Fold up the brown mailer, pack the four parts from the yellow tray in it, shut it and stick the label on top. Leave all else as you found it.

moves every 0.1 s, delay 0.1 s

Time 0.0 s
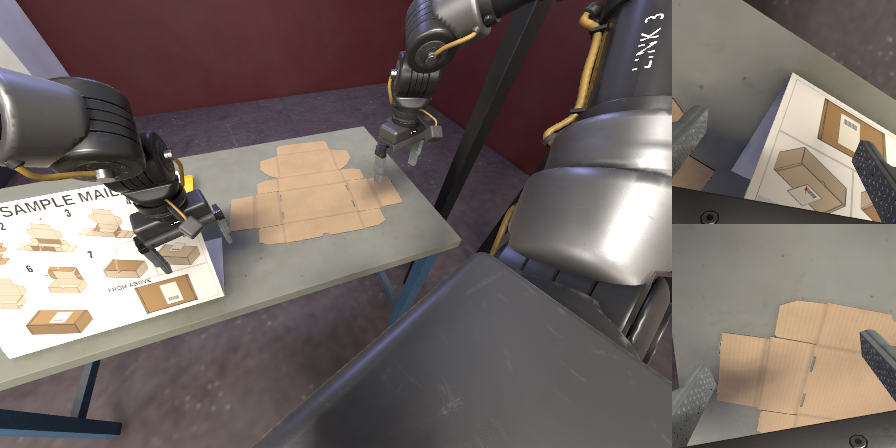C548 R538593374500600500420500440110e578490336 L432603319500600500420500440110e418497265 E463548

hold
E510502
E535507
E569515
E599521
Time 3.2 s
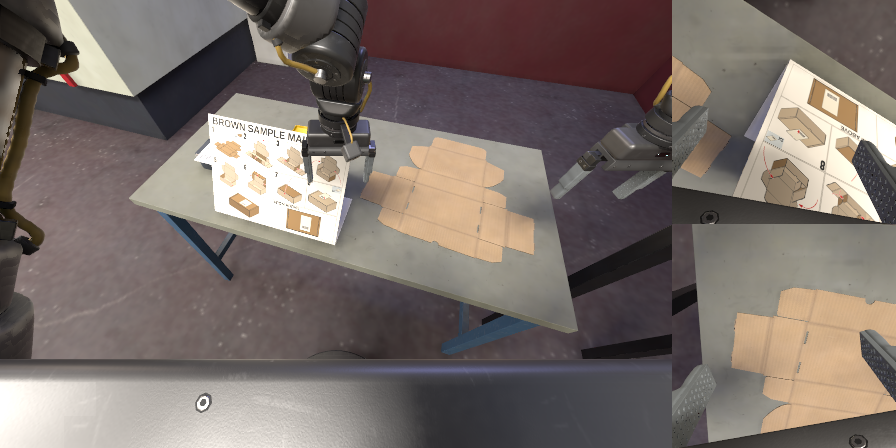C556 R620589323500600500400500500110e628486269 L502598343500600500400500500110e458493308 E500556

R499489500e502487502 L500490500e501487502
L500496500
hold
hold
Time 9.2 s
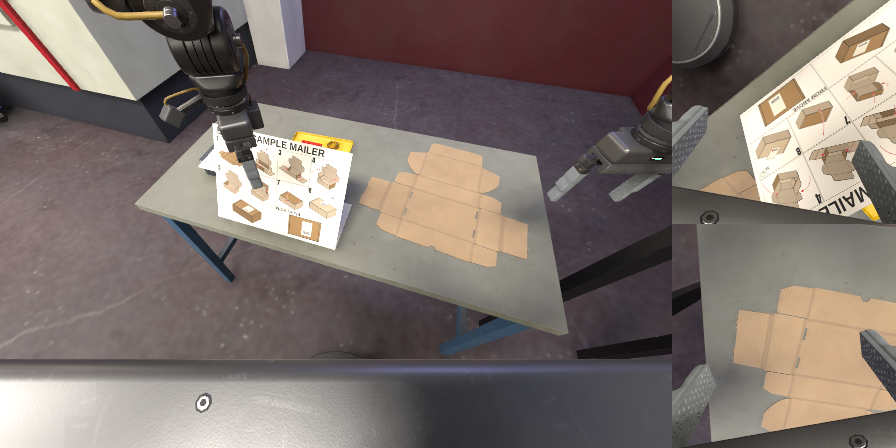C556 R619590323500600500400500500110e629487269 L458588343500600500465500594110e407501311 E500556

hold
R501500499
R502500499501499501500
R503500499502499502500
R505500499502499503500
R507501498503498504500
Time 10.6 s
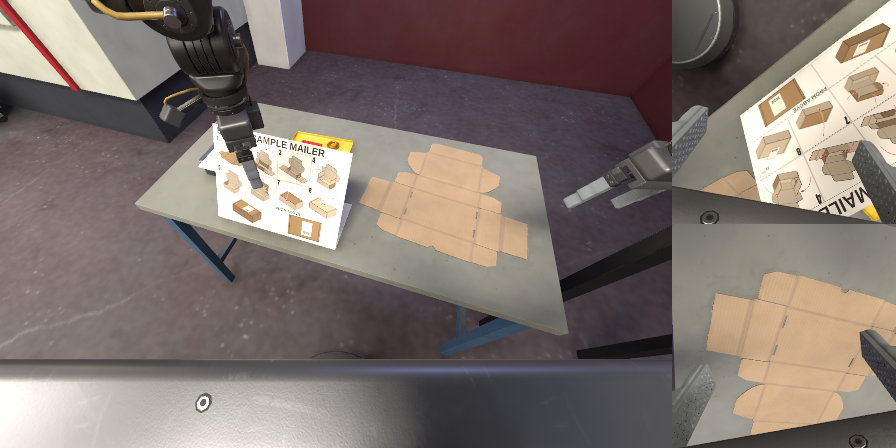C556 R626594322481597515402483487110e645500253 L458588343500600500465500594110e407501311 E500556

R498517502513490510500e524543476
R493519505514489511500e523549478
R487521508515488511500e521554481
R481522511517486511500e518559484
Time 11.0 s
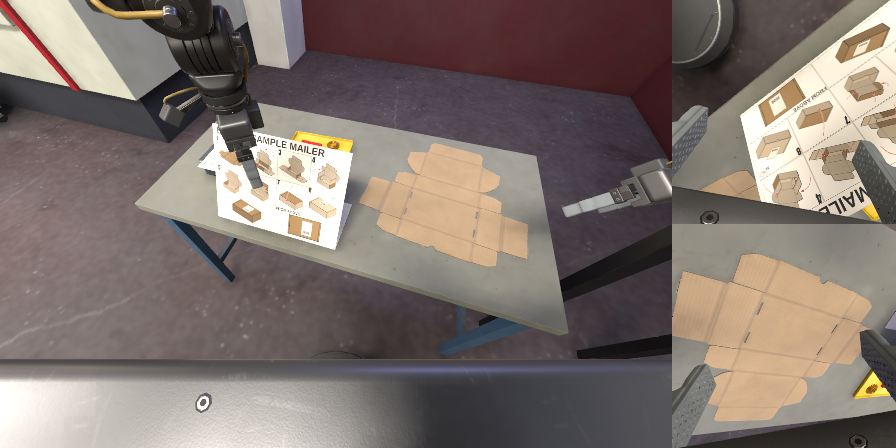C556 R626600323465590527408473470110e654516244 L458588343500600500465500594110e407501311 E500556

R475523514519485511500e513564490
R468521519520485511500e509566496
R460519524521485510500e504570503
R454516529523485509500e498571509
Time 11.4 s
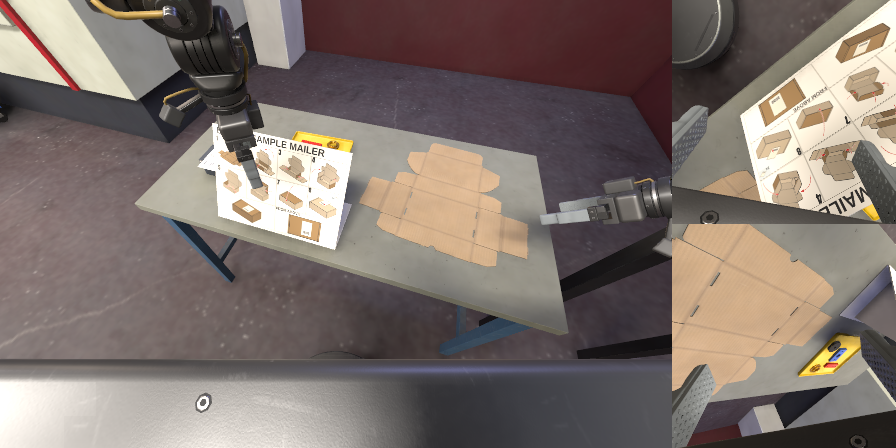C556 R617608328446575538421470447110e660540240 L458588343500600500465500594110e406501311 E500556

R448511535526484508500e493569519
R444506539527485506500e487565526
R438501544527486505500e480564535
R432498545524487504500e473558544
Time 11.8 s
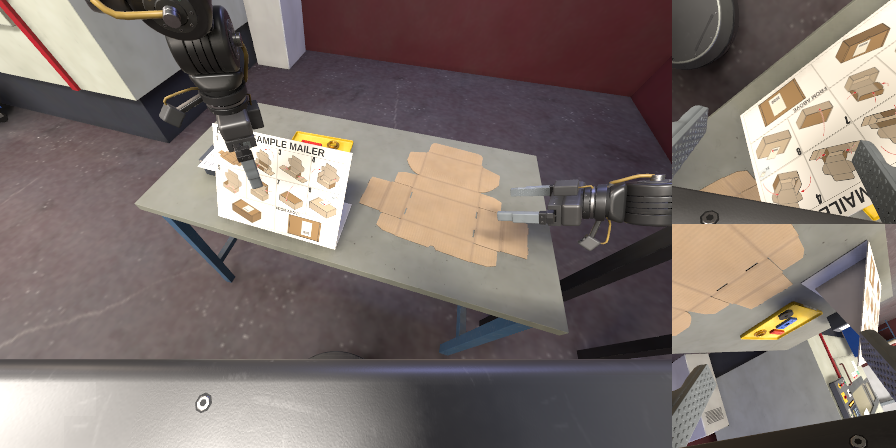C556 R597613340430554546437484424110e657566246 L458587343500600500465500594110e406501311 E500556

R428497542520486503500e468548553
R427497535514485502500e467533557
R429497527508484501500e467518558
R432497519504483499500e467505559
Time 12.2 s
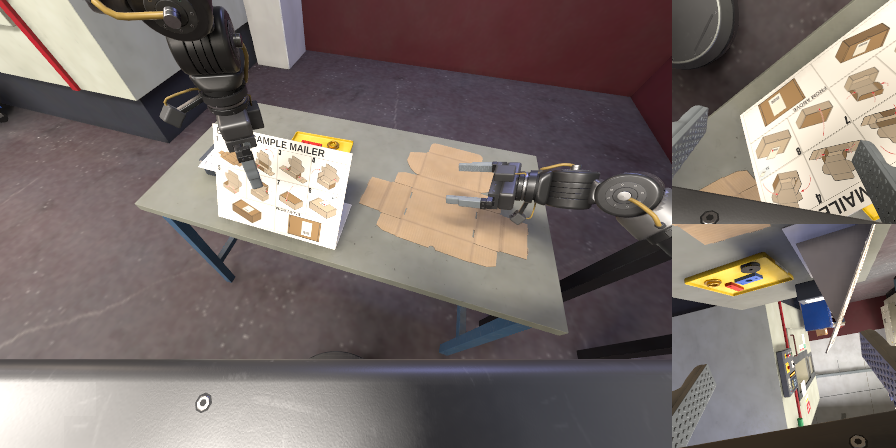C556 R571613357419538544454504411110e646586265 L458588343500600500465500594110e407501311 E500556

R436495512502482497500e467494558
R439495508501481494500e467485557
R443493506501481492500e466477555
R448492505502482490500e465471552
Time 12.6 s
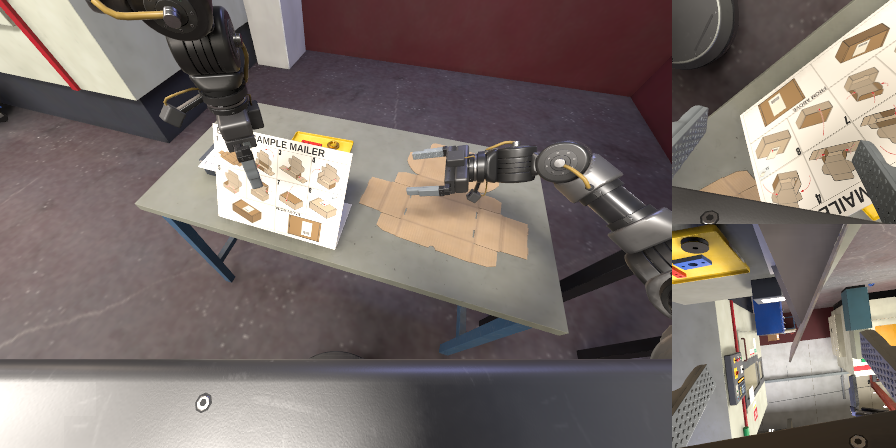C556 R545611363412539525477509403110e633585288 L458588343500600500465500594110e407501311 E500556

R453490503503483489500e465466548
R460489502503484487500e464461545
R466489502504484485500e464455539
R473490502504486483500e464452534
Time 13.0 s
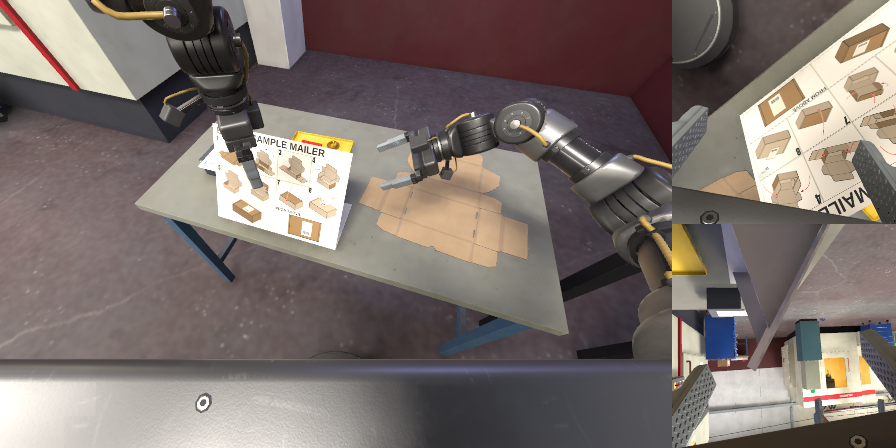C556 R526608364414551506502514401110e620573306 L458588343500600500465500594110e407501311 E500556

R479493502504487482500e463451530
R486496501503489480500e462452526
R493499501503490478500e461451521
R501503501503492476500e462451516
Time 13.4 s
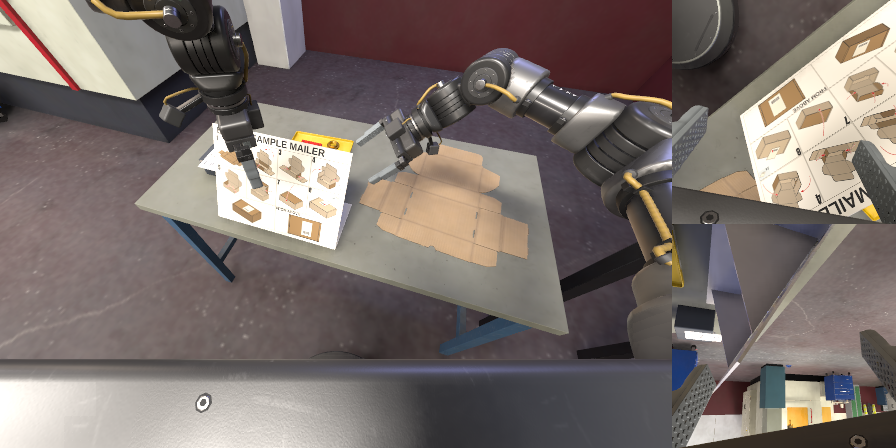C556 R518605365428569494523516404110e606555319 L458588343500600500465500594110e407501311 E500556

R508506501502494475500
R514507502502496476500e465461508
R517506503502498477500e468465505
R521504504503500479500e473469502
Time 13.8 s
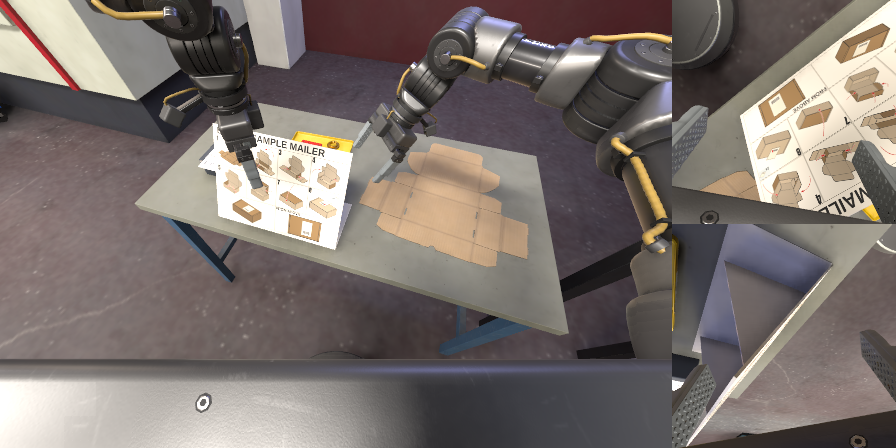C556 R520607365454588491536509407110e592538324 L458588343500600500465500594110e407501311 E500556

R522502505503500480500e473473501
R523499506503501482500e475476500
R521497506503501484500e478479499
R520495506503501486500e482482498
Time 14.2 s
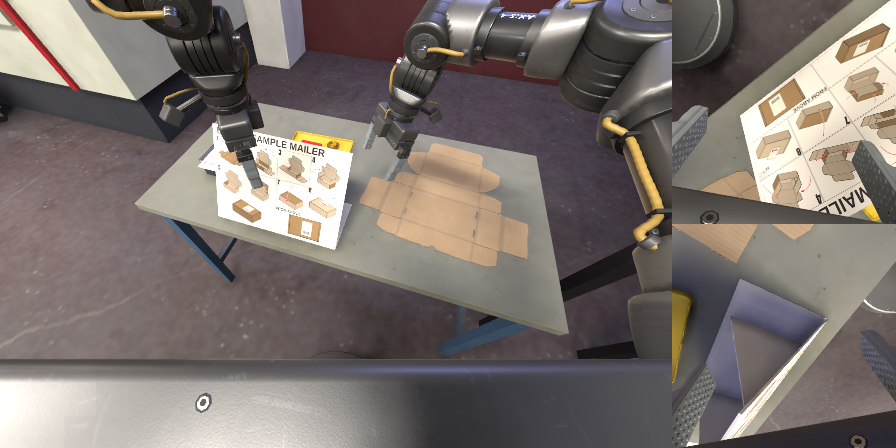C556 R528608367479598494537503407110e582527324 L458588343500600500465500594110e407501311 E500556

R517495506503501488500e485485498
R515494505503501490500
R512495504502501492500
R508497503501501495500
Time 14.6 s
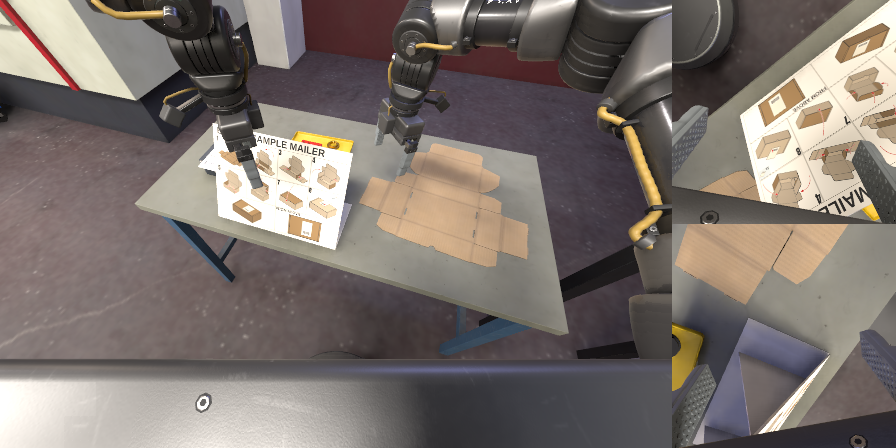C556 R535606370495600499536500407110e576521324 L458588343500600500465500594110e407501311 E500556

R504498502501501497500
hold
hold
hold
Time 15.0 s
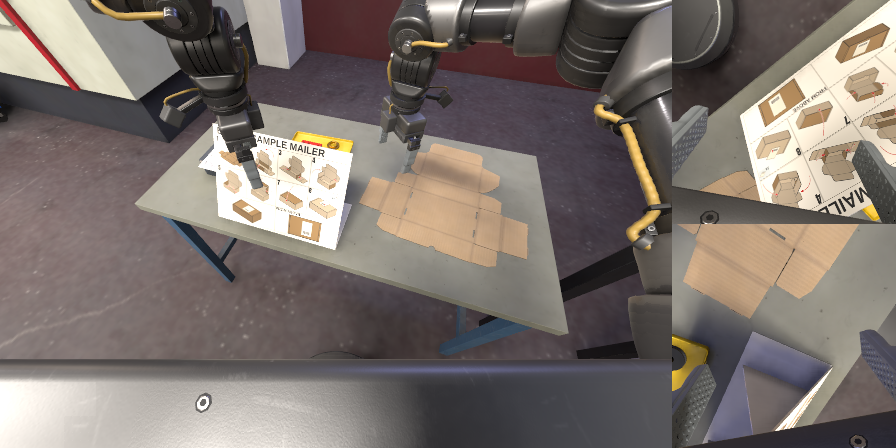C556 R537605371500600500535500406110e574520323 L458588343500600500465500594110e407501311 E500556

B504500498
B513500492
B524500484
B535499476
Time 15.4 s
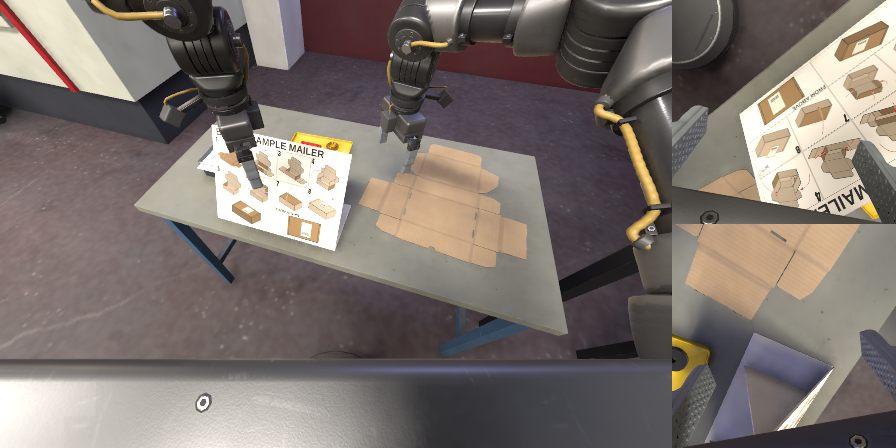C556 R537605371500600500535500406110e574520325 L458587343500600501465499594110e407501312 E500556

R503503505 L502502505 B545499470
B554498465
R502501501 B560498462
L501500501 B563498459
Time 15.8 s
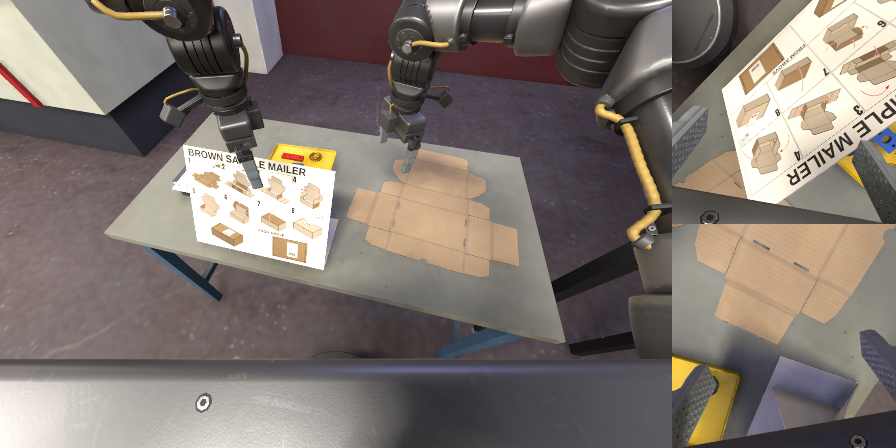C556 R537605371500600500535500406110e574520324 L458588343500600501465500594110e407501311 E500556

B564498459
B564497458
R501500500 L501500500 B560498461
B554498466
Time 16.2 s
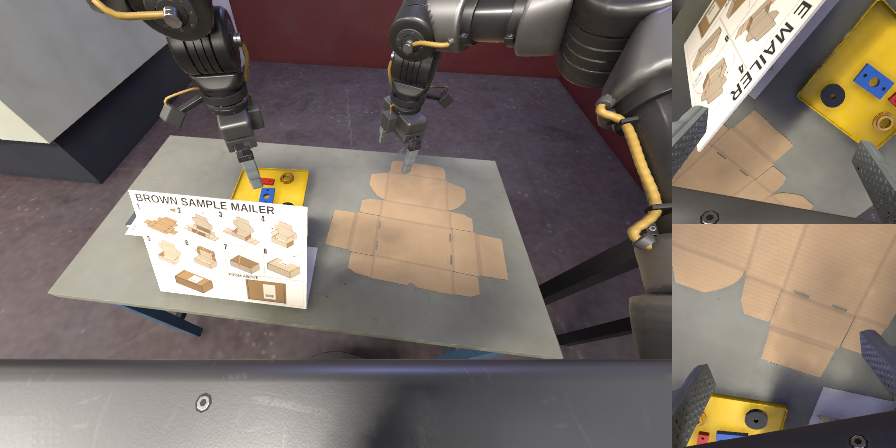C556 R537605370500600500535500406110e575520323 L458588343500600500465500594110e407501311 E500556

B546499471
L499498496500500500500 B538499475
B527499483
R498498498 L499499497 B514499490
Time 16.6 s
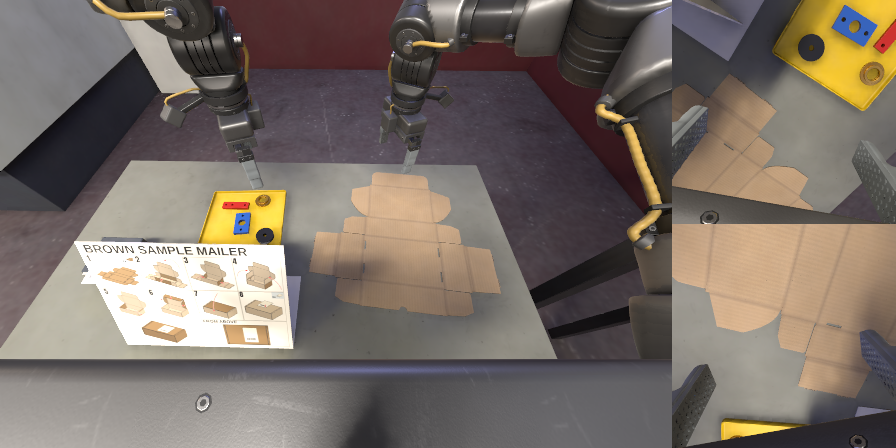C556 R537606370500600500535500406110e574520322 L458588342500600500465500594110e407501310 E500556

hold
hold
hold
hold
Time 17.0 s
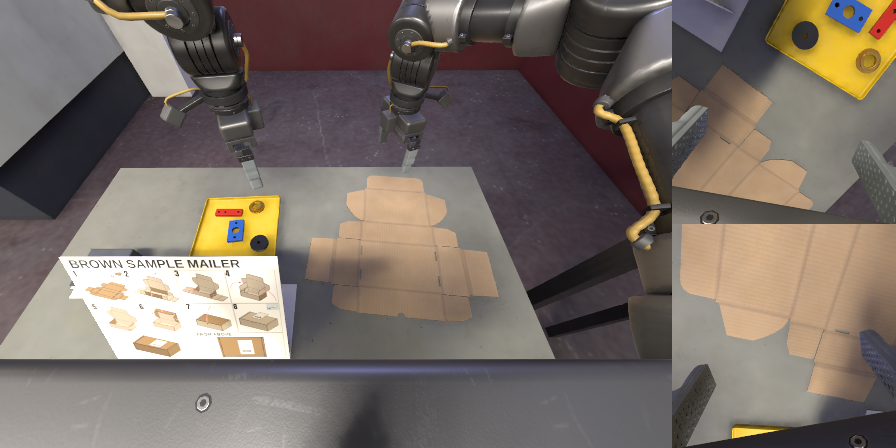C556 R537605371500600500535500406110e574520323 L458588343500600500465500594110e407501311 E500556

hold
hold
hold
hold
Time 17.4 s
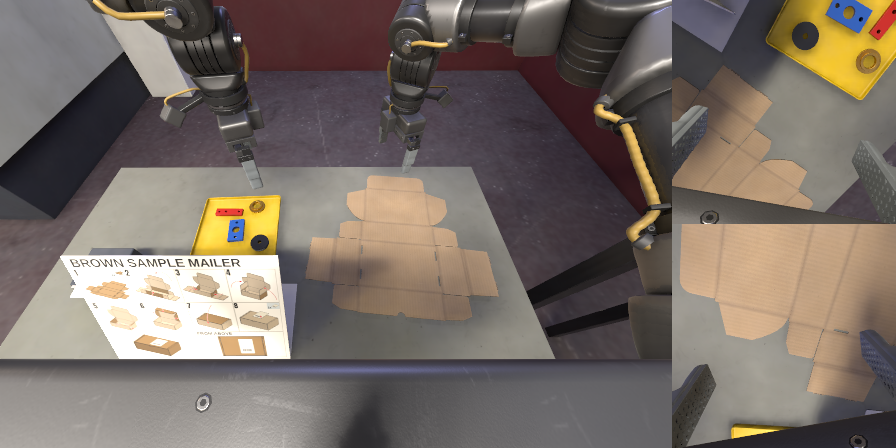C556 R537605371500600500535500406110e574520323 L458588342500600500465500594110e407501310 E500556

hold
hold
hold
B501500496
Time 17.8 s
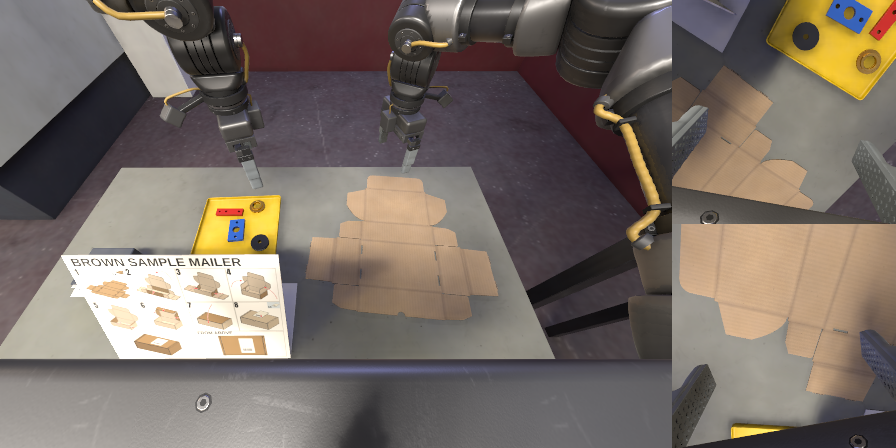C556 R537605371500600500535500406110e574520324 L458588343500600500465500594110e407501311 E500556

B504500486
B508500470
R503500500 L502500501 B513500455
B516499444
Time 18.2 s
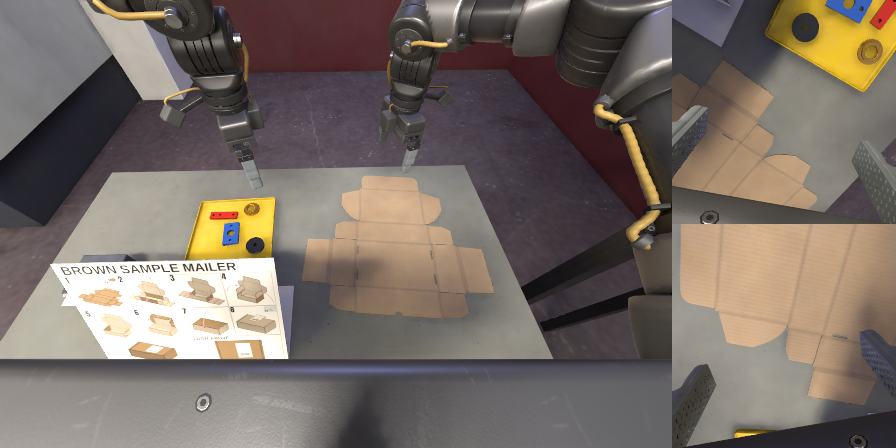C556 R537605371501600500535500406110e575520324 L458588343501600500465500594110e408501312 E500556

R504502502 L504501503 B518499435
R502501501 L503500501 B520499430
B520499428
B519499430
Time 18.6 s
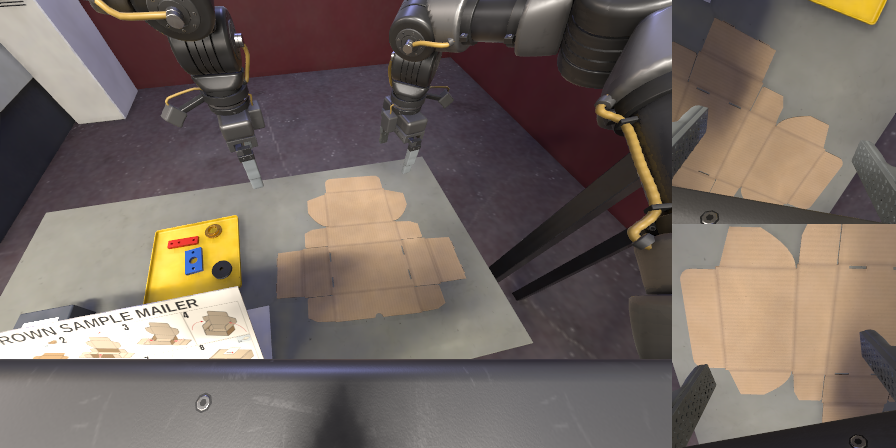C556 R537605370500600500535500406110e574520323 L458588343500600500465500594110e407501311 E500556

B517499436
B515499446
B511499458
B507500473
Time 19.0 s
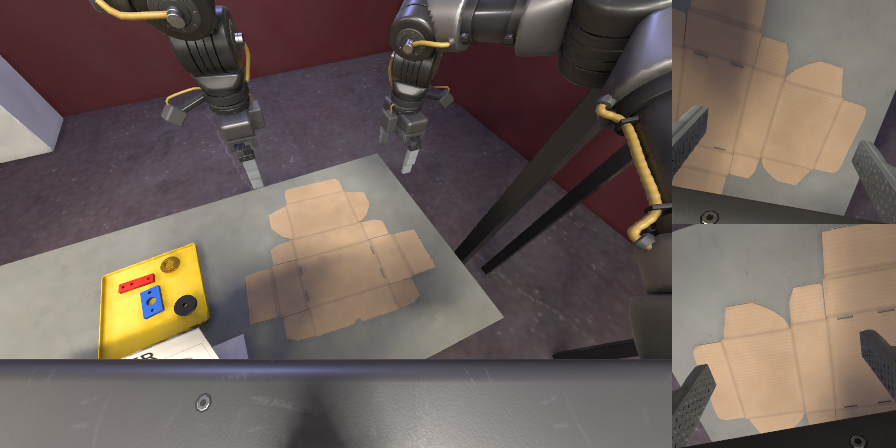C556 R537605370500600500535500406110e574520323 L458588343500600500465500594110e407501311 E500556

R497499498 L497499498 B503500488
R496498498 L496499497
hold
hold
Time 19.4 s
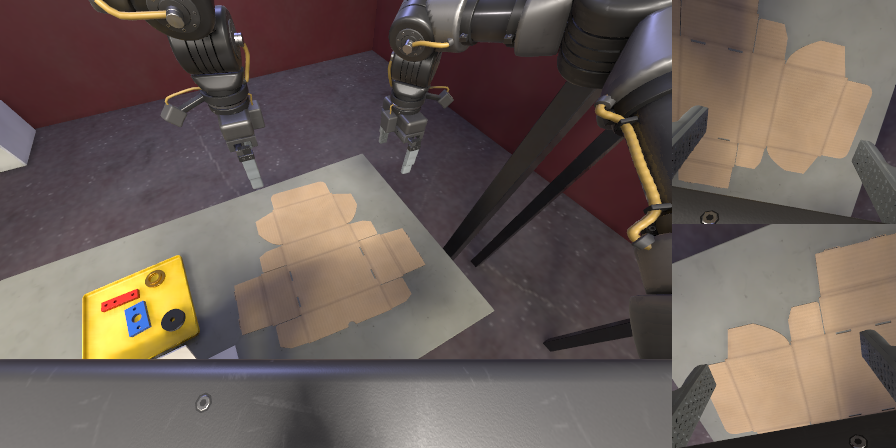C556 R537605371500600500535500406110e574520323 L458588343500600500465500594110e407501311 E500556

hold
R501502501500500500460 L501502501500500500460 B500500500
R497511500500500500460 L498515500500500500460
R492523499500500500460 L494530499500500500460
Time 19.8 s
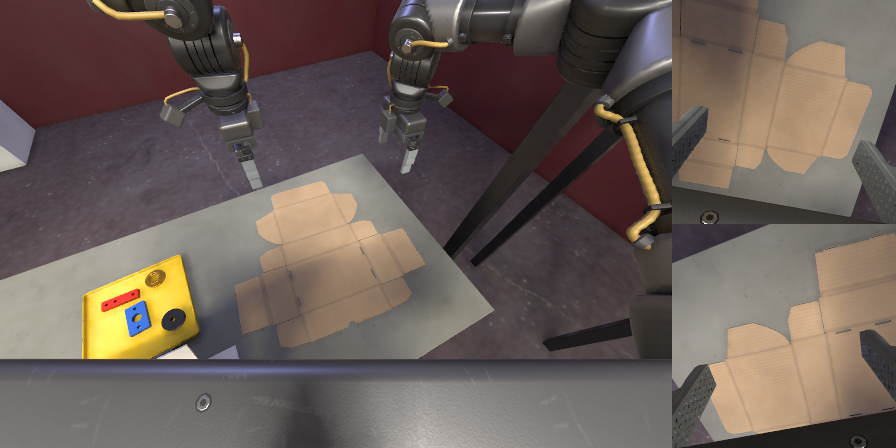C556 R537605371500600500535500406110e574520323 L458588343500600500465500594110e406501311 E500556

R488535499500500500460 L492546498500500500460
R487543499500500500460 L491555500500500500460
R487547500500500500460 L491559500500500500460e495536514
R487548500500500500460 L491559500500500500460e498537513
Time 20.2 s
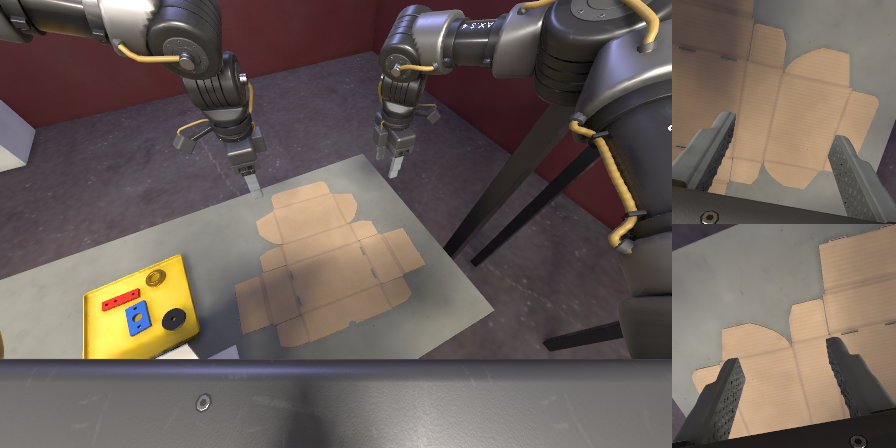C556 R534617371500600500535500406056e572528326 L455603342500600500465500594064e405511316 E500556

R486547499500500500460 L492558498500500500460e496537511
R487547498 L491559498500499500465e496539510
R486547499 L490559499
R486548499 L491559499501500500500
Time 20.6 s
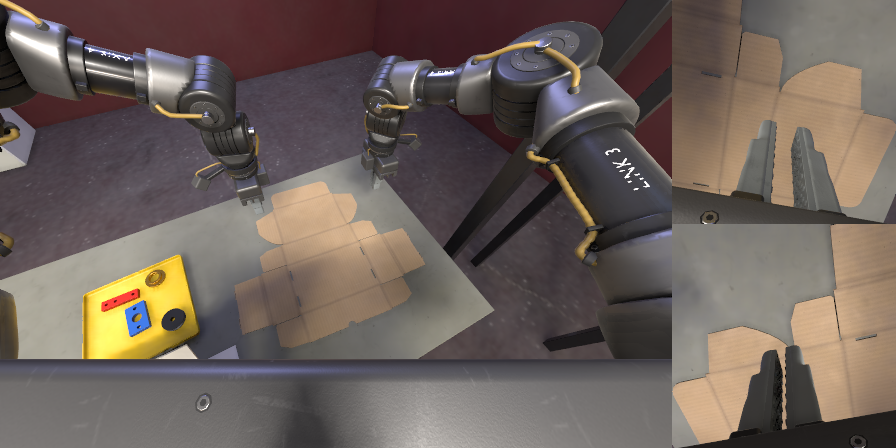C556 R528635370500600499535499406000e565541328 L452626342500600499465501594007e404526320 E500556

R486548499 L492559499
R487547499501499501500 L492558499e495549503
R490545499 L492557499e498550501
R493542500 L494554499
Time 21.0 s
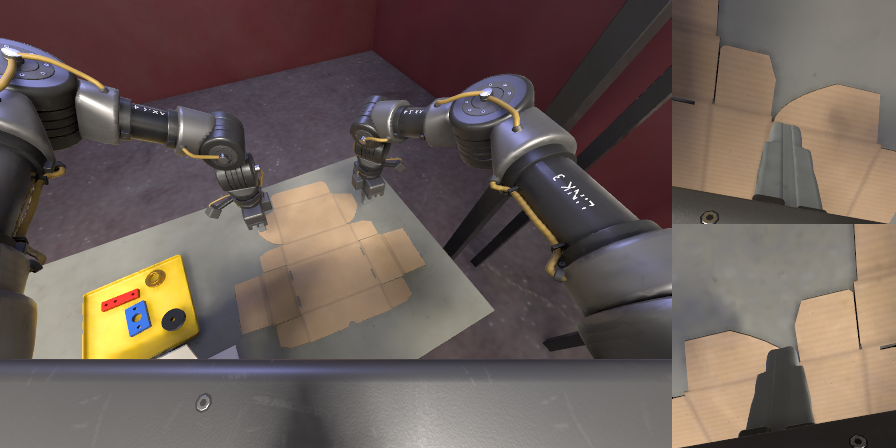C556 R523654370500600499535499406000e557555327 L448649342500600500465500594000e403543322 E500556

R496536500 L496547499
R499530500 L498538499
R500520500 L500524500e500523497
R500513499500500500500 L501515500e499519497
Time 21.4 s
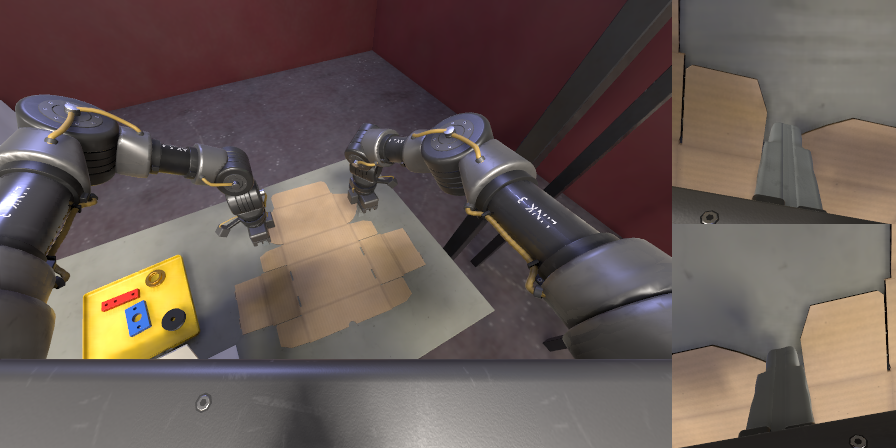C556 R521668370500600500536500407000e551567324 L447668342500600500465500594000e404558322 E500556

R500508500 L500509500e498513497
R500507500 L500506500
hold
L500501500
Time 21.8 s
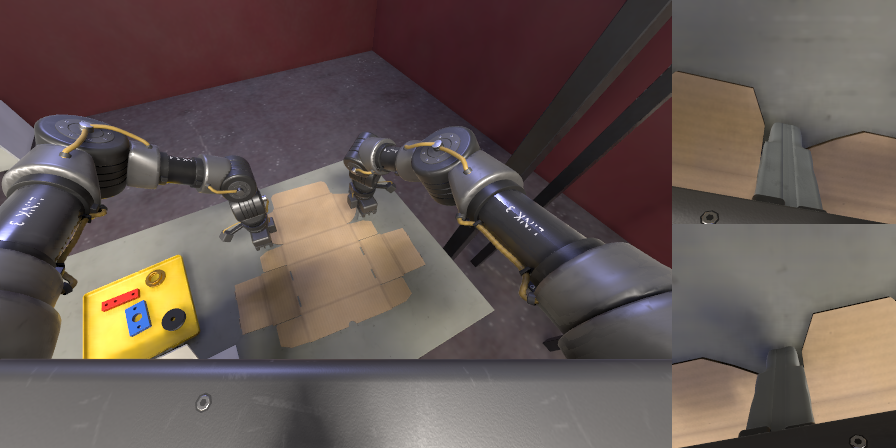C556 R521672370500600500536500407000e548571323 L447673342500600500465500594000e404564321 E500556

hold
hold
R500501500 L501500500
R499500499 L502498500
R496500497 L505498500
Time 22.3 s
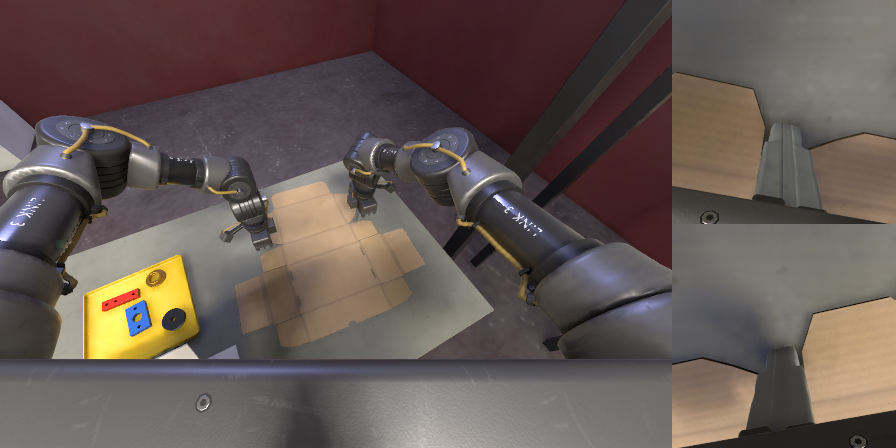C556 R521672370500600500536500407000e548571324 L447673342500600500465500594000e404564322 E500556

R494499495 L507498501
R494499495 L508499500
R496500495 L507500500
R499500496 L505500501
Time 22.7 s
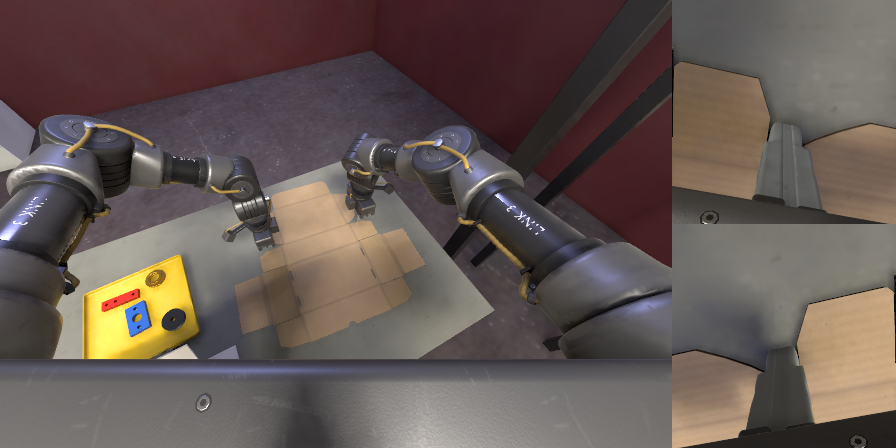C556 R519672369500600500536500407000e548570323 L449672342500600500465500594000e405564322 E500556

R503500497500501500500 L505500502500501500500
R508500496500503500500 L507500502500502500500
R512500495500504500500 L510500502500503500500
R516499492500505500500 L512500503500505500500
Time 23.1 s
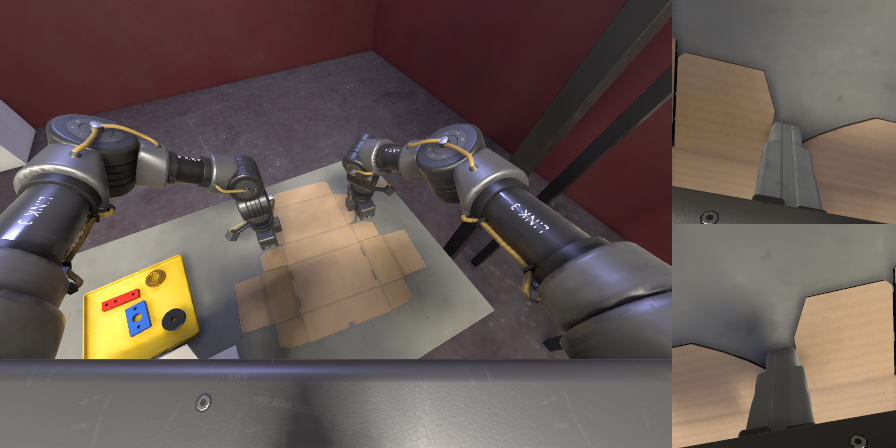C556 R520672367500600500534500406000e551570324 L451672342500600500466500594000e408564322 E500556

R520499491500505500500 L515500504500506500500
R523500489500507500500 L518500506500507500500
R525500487500508500500 L520500506500507500500
R526500486499508500500 L521500507500508500500
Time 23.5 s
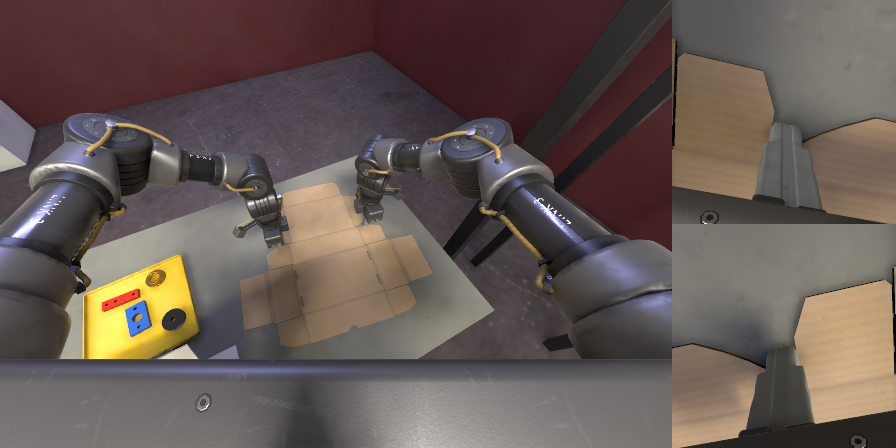C556 R527672364500600500527500404000e561568326 L456672344500600500473500596000e413565324 E500556

R526500486499508500500 L521500506500508500500
R526500486500508500500 L522500507500509500500
R525500485500508500500 L522500506500508500500
R526500485500508500500 L523500506500508500500e524498503
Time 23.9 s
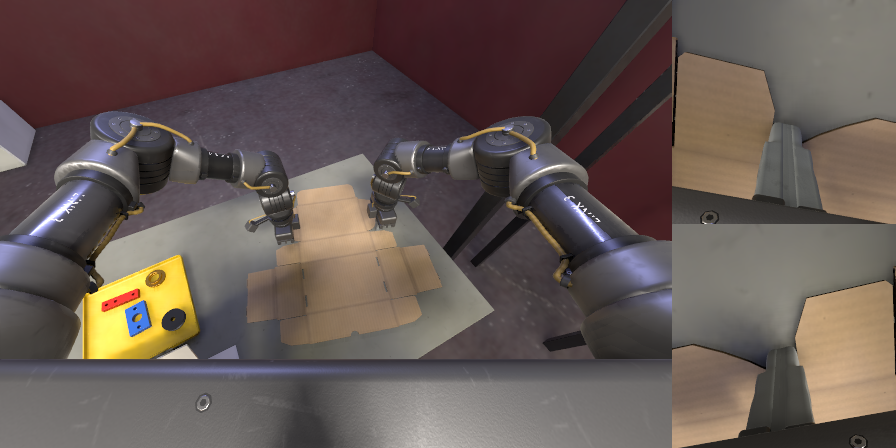C556 R537672359500600500516500401000e574567325 L464672346500600500483500599000e421565325 E500556

R525500485500508500500 L523500506500508500500e526497503
R525500485500508500500 L524499506500509500500
R525500484499509500500 L524500507501509500500
R525500484499509500500 L525500506501509500500
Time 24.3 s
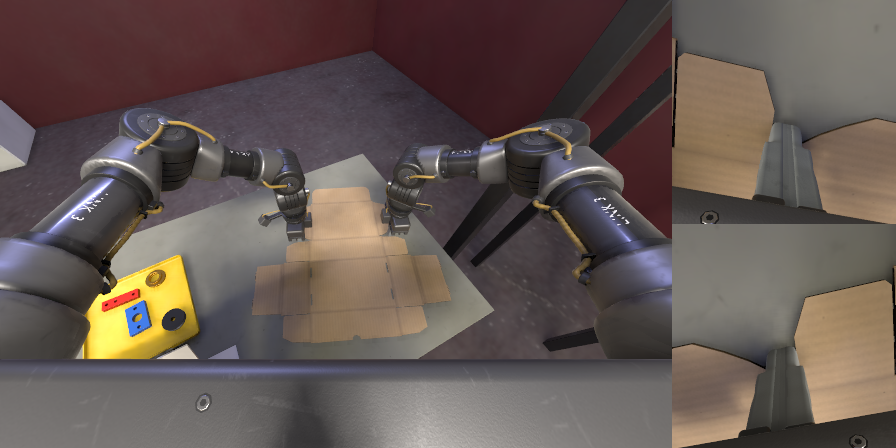C556 R547672353500600501506501400000e587567323 L473672349500600499494500600000e431565327 E500556

R525500483500509500500 L525500506500508500500
R525500483500508500500 L525500506500508500500
R525500483500508500500 L526500506500509500500
R524500484500508500500 L527500505500509500500
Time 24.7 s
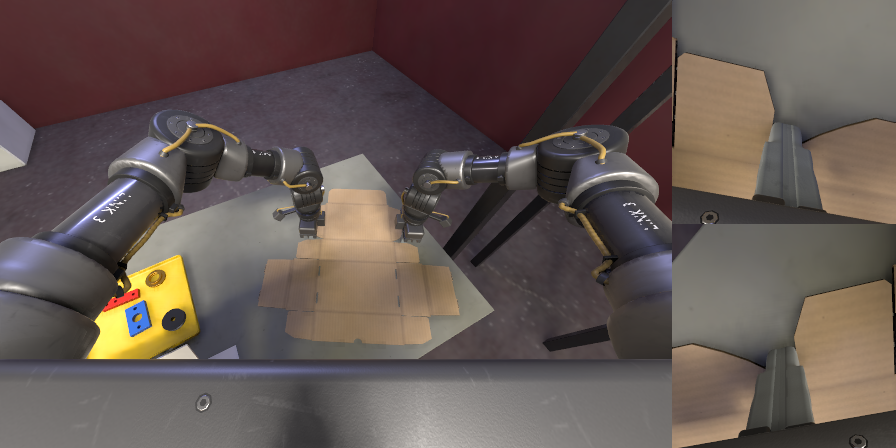C556 R556672347500600500494500400000e598567320 L483672351500600500506500600000e441565326 E500556

R523500483499509500500 L527500505500509500500
R522500484499508500500 L525500505500508500500
R519500485500507500500 L523500504501507500500
R516500488500506500500 L519499504501506499500
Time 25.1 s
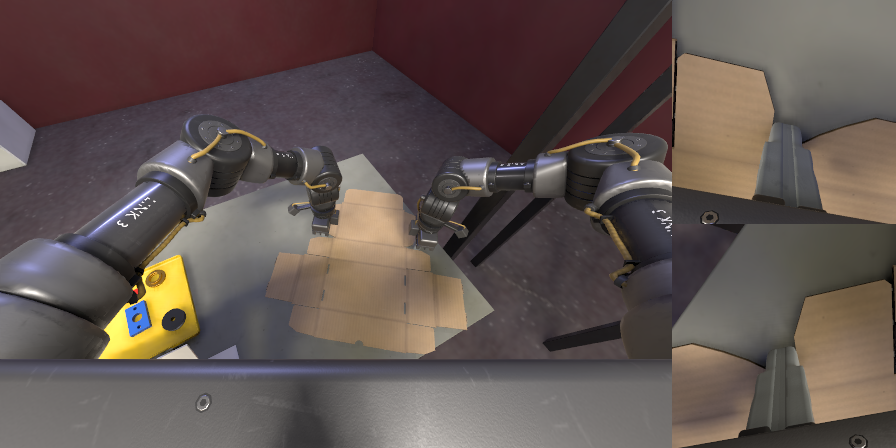C556 R565672340500600500483500402000e608567315 L493672353499600499518501598000e452567325 E500556

R513500490500505500500 L515499503500505499500
R509500493500504500500 L511499502500504500500
R506500495 L508500501e508505496
hold
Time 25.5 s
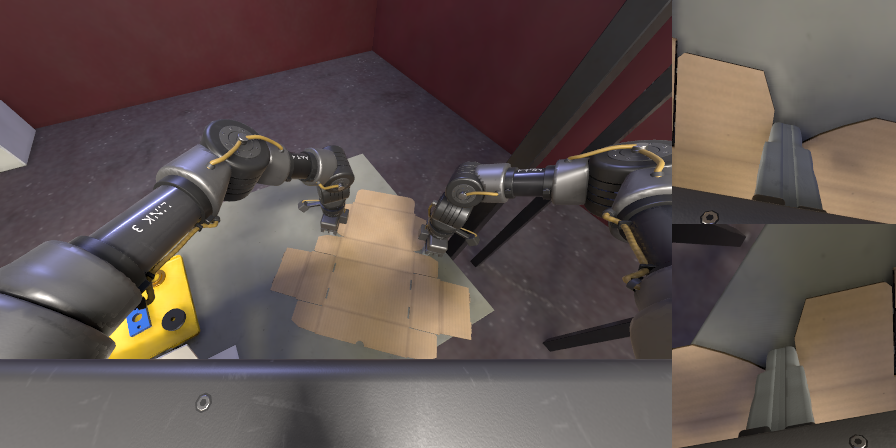C556 R571672336500600500476500403000e614567312 L499672354500600500524500597000e459567323 E500556

hold
R502499500 L497500502
R505498500 L495498503
R506491500 L494491504
